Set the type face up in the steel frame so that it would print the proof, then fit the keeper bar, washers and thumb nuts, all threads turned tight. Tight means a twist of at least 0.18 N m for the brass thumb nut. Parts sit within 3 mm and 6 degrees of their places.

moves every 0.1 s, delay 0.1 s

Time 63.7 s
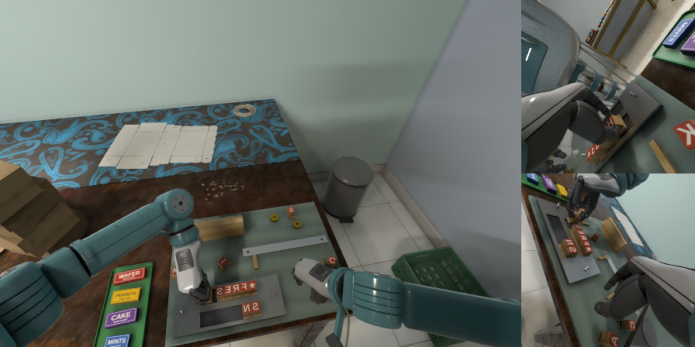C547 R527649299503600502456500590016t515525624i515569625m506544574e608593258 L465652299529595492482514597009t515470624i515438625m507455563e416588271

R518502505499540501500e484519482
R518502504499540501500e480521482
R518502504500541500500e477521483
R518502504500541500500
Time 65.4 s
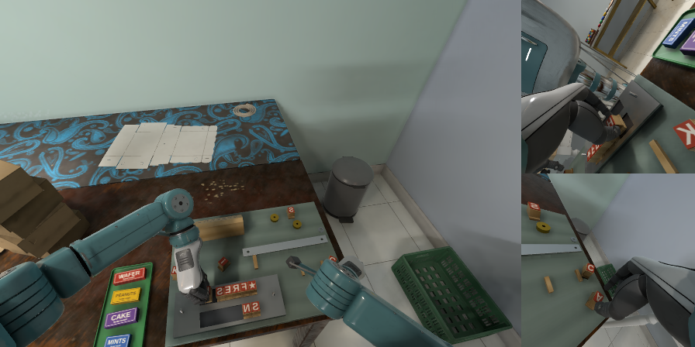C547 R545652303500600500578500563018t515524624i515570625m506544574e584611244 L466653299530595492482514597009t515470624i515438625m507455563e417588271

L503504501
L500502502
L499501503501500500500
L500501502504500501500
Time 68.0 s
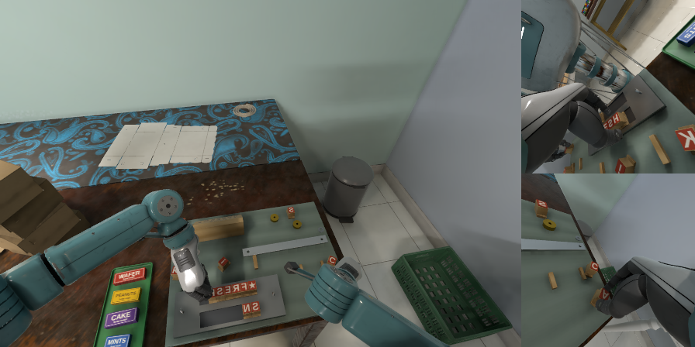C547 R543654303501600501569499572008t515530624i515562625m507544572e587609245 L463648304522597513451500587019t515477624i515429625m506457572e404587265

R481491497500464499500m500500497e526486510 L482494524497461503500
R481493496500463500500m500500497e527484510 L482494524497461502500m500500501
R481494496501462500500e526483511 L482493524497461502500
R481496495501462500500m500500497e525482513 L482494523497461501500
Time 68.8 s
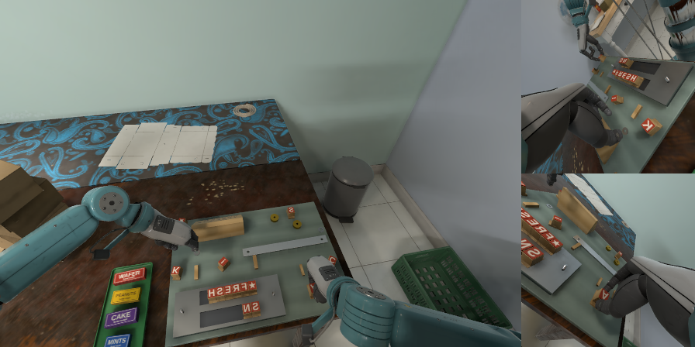C547 R527649300500600504470496595008t515529624i515562625m507544565e606595256 L447643325499599514400501490020t515477624i515429625m506457574e392586255

R480496496500462501500m500501498 L481494524496461499500
R481496497500462501500 L481494525497461498500
R481497497500462502500 L481494525497460498500e498499499
R481498497499462502500 L481495524497460497500
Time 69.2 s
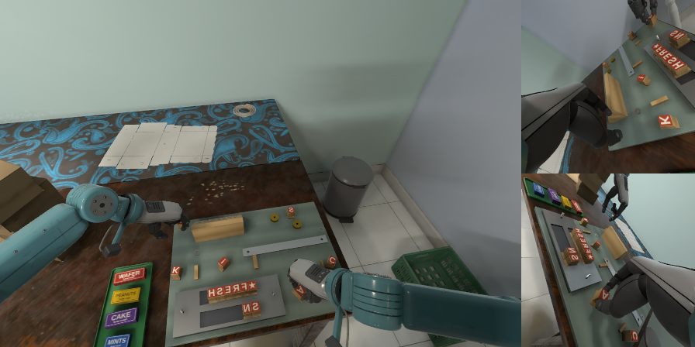C547 R519647298497600505424495564009t515529624i515562625m507545563e609587267 L439640335496600506422501438020t515477624i515429625m506457574e391586254

R481497497499462501500 L481497524498461497500
R480496497500462501500 L482501524499462497500
R480496497499462502500 L482505522499464497500
R480497498499463501500 L486510517499472497500
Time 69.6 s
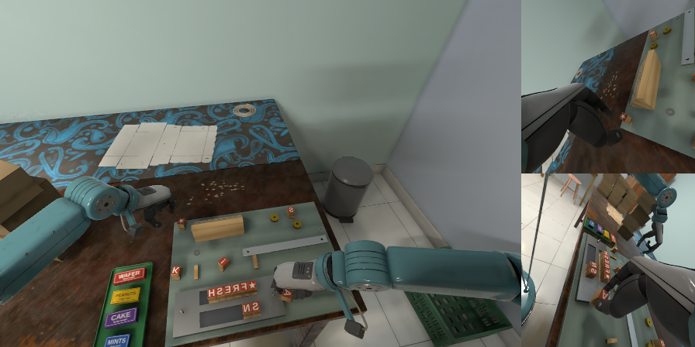C547 R511646296494600502401494514009t515529624i515562625m507545563e605580283 L431640345498600501467501406020t515477624i515429625m506457574e395588256

R480497499499463501500 L491513511499480498500
R480497498499462501500 L495512505500489499500
R480496497499462501500 L498509502
R479496496498461501500 L500505500
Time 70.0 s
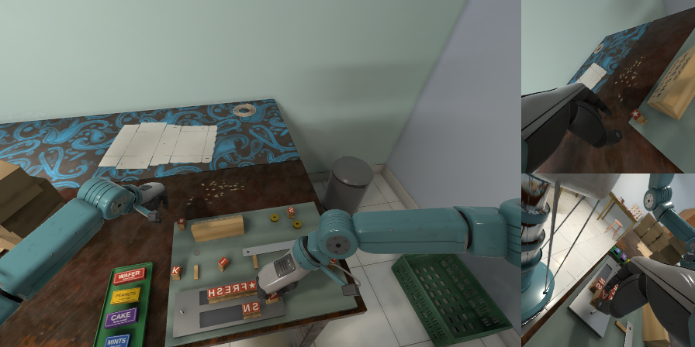C547 R501645294493600497411492455009t515529624i515562625m507545563e591576297 L427644349501600501491501400020t515477624i515429625m506457574e399591257

R479496496498461501500 L501502500500500500500
R479496496498462501500
R480498495499462501500e446500514
R480500496499462501500e442499511
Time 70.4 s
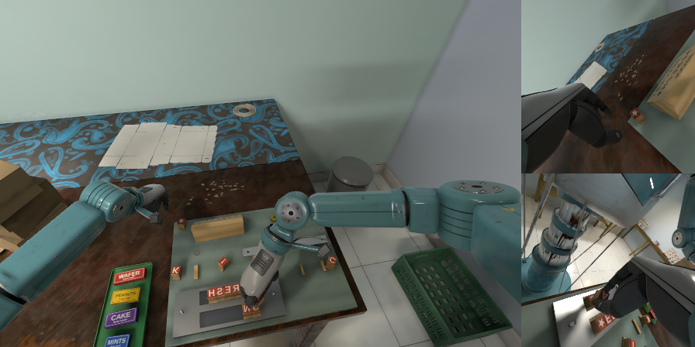C547 R493644292495599490449489415009t515529624i515562625m507545563e570577304 L427645349501600501491501400020t515477624i515429625m506457574e399591257

R480502496499463500500e439499506
R480506497499464500500e437500499
R481510497499466500500t500510498e438500493
R486516497499473500500
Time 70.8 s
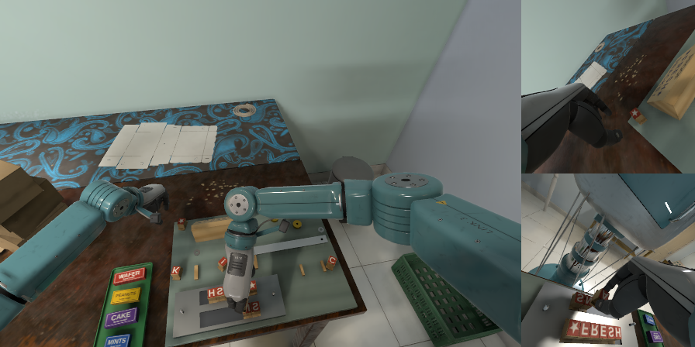C547 R486645291500599487493487401009t515529624i515562625m507545563e544577304 L427645349501600501491501400020t515477624i515429625m506457574e399591257

R490519498500481500500
R495516499500490500500e477509486
R498512500500496500500e489509490
R500506500e497505495 L500500500
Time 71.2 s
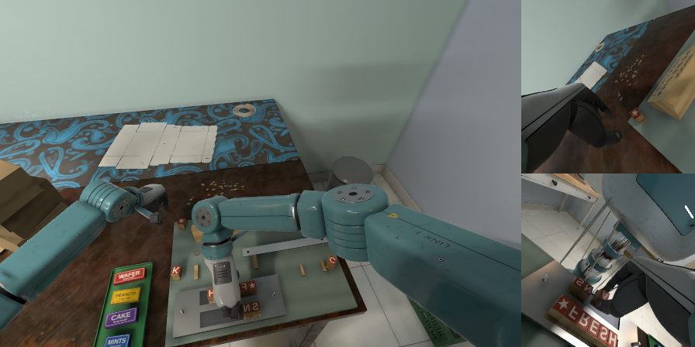C547 R482652290503599486517486403009t515530624i515562626m507545563e532580298 L427645349501600501491501400020t515477624i515429625m506457574e399591257

hold
hold
hold
hold
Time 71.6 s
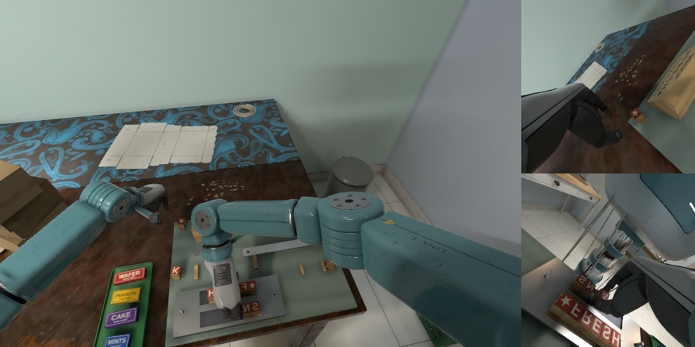C547 R482653290503599486517486402009t515530624i515562626m507545563e532581298 L427645349501600501491501400020t515477624i515429625m506457574e399591257

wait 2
R504502500
R507504499500499501500
R505505499
R502504500
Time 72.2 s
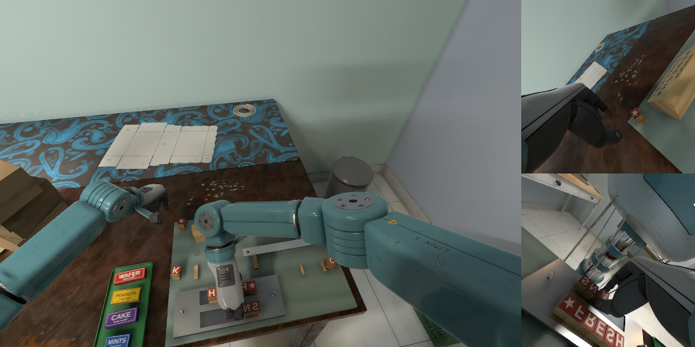C547 R484654290502599486518486403009t515530624i515562626m507545563e534582298 L427645349501600501491501400020t515477624i515429625m506457574e399591257

R500502502
R499501503501500500500
R500501502504500500500
R501501499508500501500
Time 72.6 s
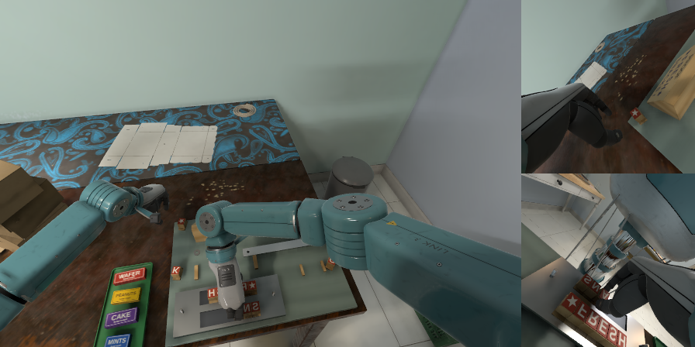C547 R484655291502599488518488402008t515531624i515563626m507545563e534582298 L427645349501600501491501400020t515477624i515429625m506457574e399591257

R502502498510500501500
R503502497509500502500
R503501498506500501500
R502501499
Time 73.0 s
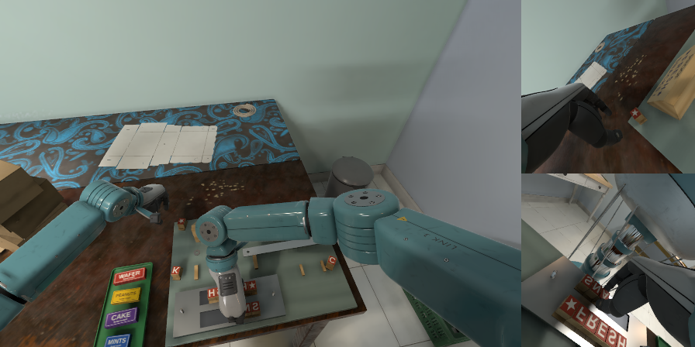C547 R485656290500600500518500402008t515530624i515563626m507545563e540581300 L427645349501600501491501400020t515477624i515429625m506457574e399591257

hold
R501502500
hold
hold
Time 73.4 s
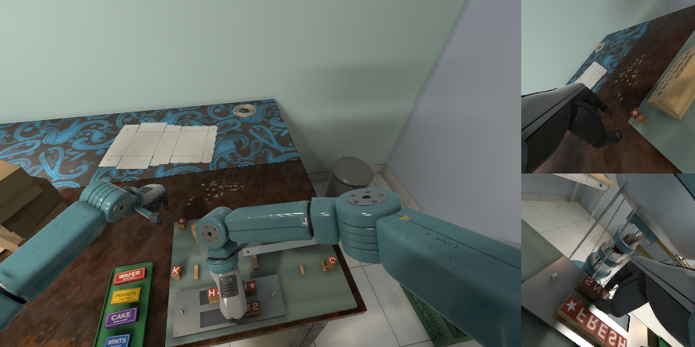C547 R485656290500600501518501402008t515530624i515562626m507545563e540581300 L427645349501600501491501400020t515477624i515429625m506457574e399591257

R500500500
hold
hold
hold
Rt500507498i501491497 L500498500
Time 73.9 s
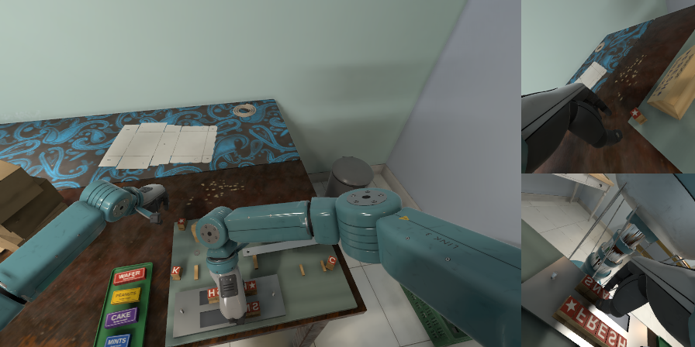C547 R485656290501600501518501402008t515530624i515562626m507545563e540581300 L427645349501600501491501400020t515477624i515429625m506457574e399591257

Rt500503499i500496499 L501497500
Rt500499500i500501500 L504496500
L509499501
Rt500499500i500502500 L516507503
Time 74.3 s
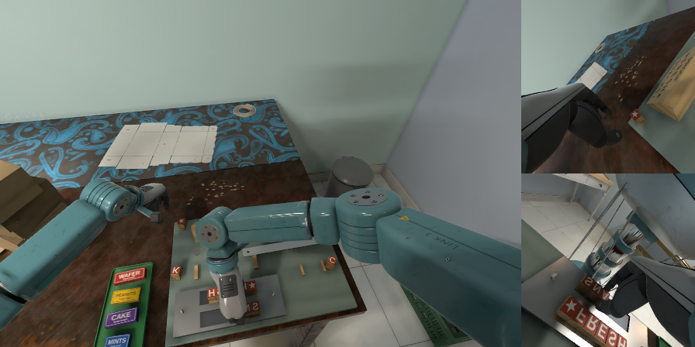C547 R485656290501600501518501402011t514529625i515564626m507545563e540581300 L429644349501600501491501400020t515477624i515429625m506457574e400591257

R500499500t500498500i500502500 L520515504500500501500
R501494500t500495500i500505500m500500501 L519518503
R502487500500502501500m500500502 L514517502
R506483502500511500500t501498500m500498507 L508512501
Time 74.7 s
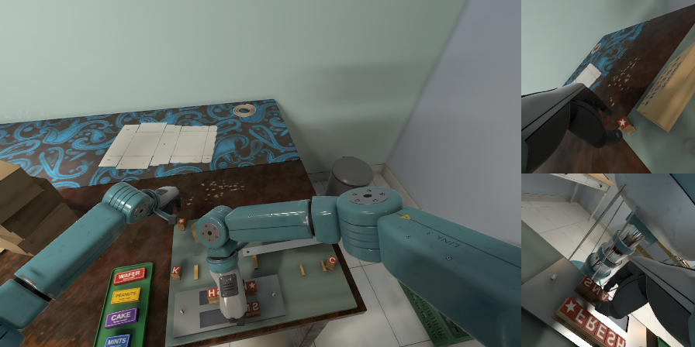C547 R485653290500600501517501401016t514525625i515568626m507545563e541581301 L436651351500600501491501400020t515477624i515429625m506457574e406594259

R511482505500521500500m500499509 L504507501
R517487509499530500500m499499507
R520492511499536501500m499500505
R522496511500538501500e555499498
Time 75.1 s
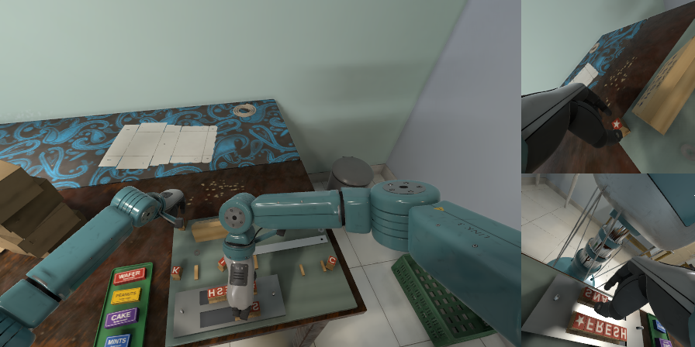C547 R492647293500600501477501403016t515525624i515569626m506543572e559580304 L437653351500600501491501400020t515477624i515429625m506457574e408594260

R522498511500539500500e554497494
R522500511500539500500e551498489
R521502510500539501500e549499484
R522502511500539501500e546497482
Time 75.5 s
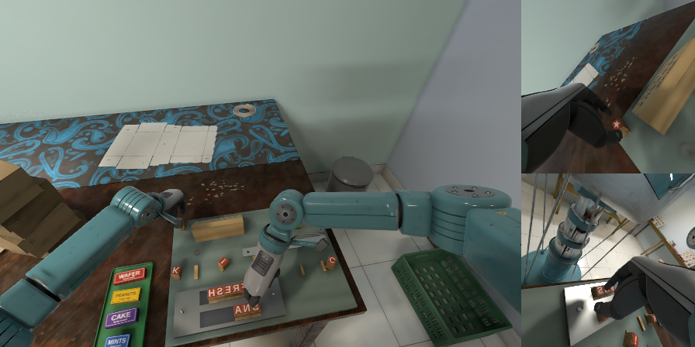C547 R502647298500600501423501436016t515525624i515569626m506543573e581579300 L437653351500600501491501400020t515477624i515429625m506457574e407594260

R522502511499539500500
R522502511500539500500
R521502511500539501500
R522501510500539501500
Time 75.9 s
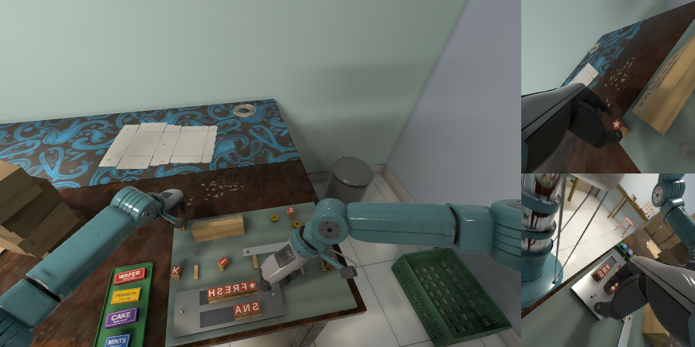C547 R511648303500600501401500488016t515525624i515569626m506543573e598578291 L437653351500600501491501400020t515477624i515429625m506457574e408594260

R522501510500539500500
R521502511500539500500
R521502511500540500500
R522502511500540500500
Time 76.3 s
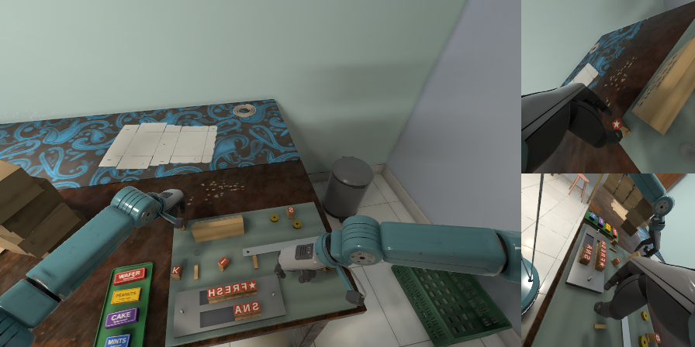C547 R520649307500600500410500544016t515525624i515569626m506543573e608580279 L437653351500600501491501400020t515477624i515429625m506457574e408594260

R522502512500540500500
R522502512500539500500
R521502511501539500500
R521502511501540500500
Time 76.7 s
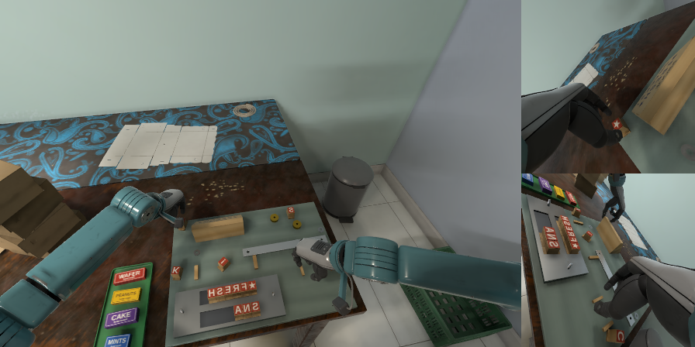C547 R528649312500600500442500581016t515525624i515569626m506543573e610586268 L437653351500600501491501400020t515477624i515429625m506457574e408594260

R522502512500540500500
R522502512500540500500e488518489
R521503511500539500500e485519492
R520504510500539499500e482520494
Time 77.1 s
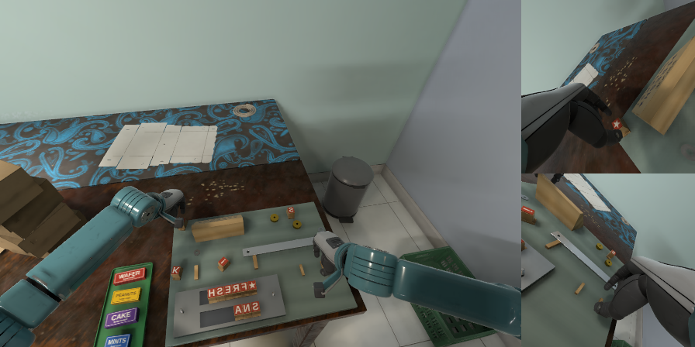C547 R538650317499600500496500600016t515525624i515569626m506543573e606593262 L437652351500600501491501400020t515477624i515429625m506457574e408594260

R519504510500537499500
R516504509500531499500
R513505507500524500500
R508505504500515500500 L500500500
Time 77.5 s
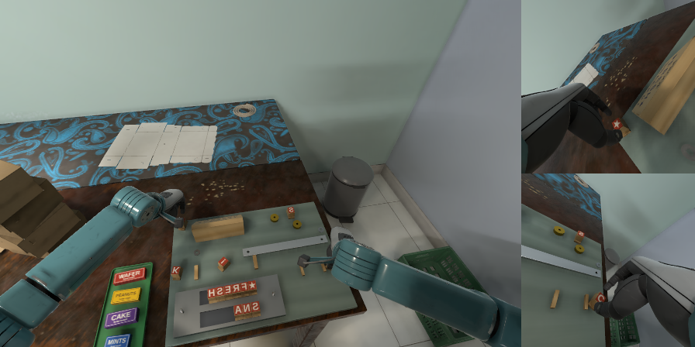C547 R545651320500600501541500591016t515525624i515569626m506543573e599599261 L437652351500600501491501400020t515477624i515429625m506457574e408594260

R504504501500507499500
R501502500
R500501500500501500500
hold
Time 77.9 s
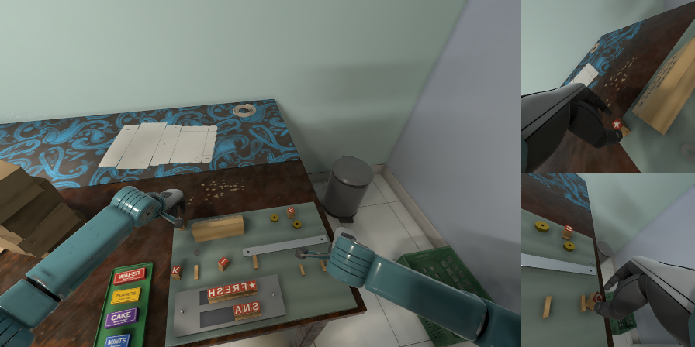C547 R546652321500600501547499588016t515525624i515569626m506543573e597601260 L437652351500600501491501400020t515477624i515429625m506457574e407594260

hold
L500508500499500500500t500499500i500502500
L500515500t500493500i500508500
L500514500t500494500i500507500
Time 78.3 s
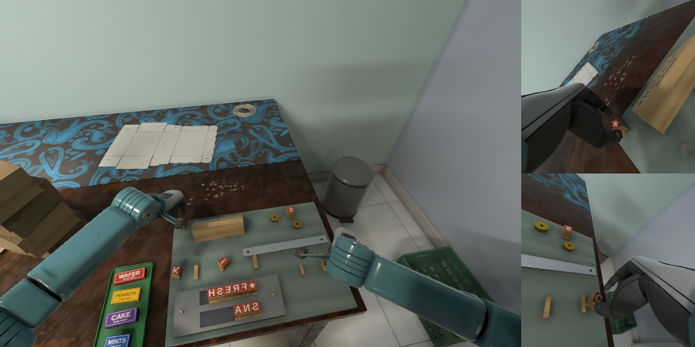C547 R546652321500600501547499588016t515525624i515569626m506543573e597601260 L437655351500600500491500400017t515476624i515431625m506457574e409595260

L500508500t500496500i500504499m500500499
L500504500t500501501i500502500m500500501
Lt500498500i500504500
Lt500496500i500503500m500500501
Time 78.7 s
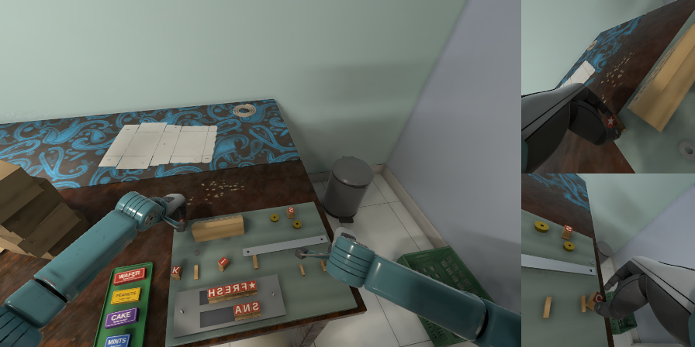C547 R546652321500600501547499588016t515525624i515569626m506543573e597601260 L437658351500600500491500400010t515472624i516437625m506457574e410595260

L501498500t500495500i500504500
L501492500500501500500t500498499i500502499
L500483500500502500500t501495498i501507498m500500498
L501467497500505500500t501491498i502510497m500500497
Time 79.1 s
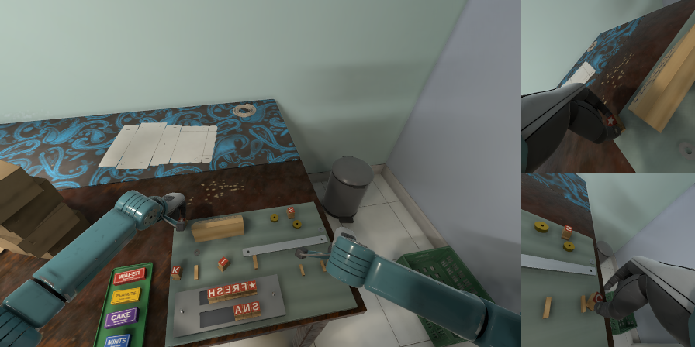C547 R546652321500600501547499588016t515525624i515569626m506543573e597601260 L438654351500600500490500401009t515471624i516437625m506457574e408595260

L502455493500510500500t501490497m500500497
L505456487501521500500i501509497m500500497
L508466481501530499500t501490497i501510497m500500497
L510480477501536499500m500500497
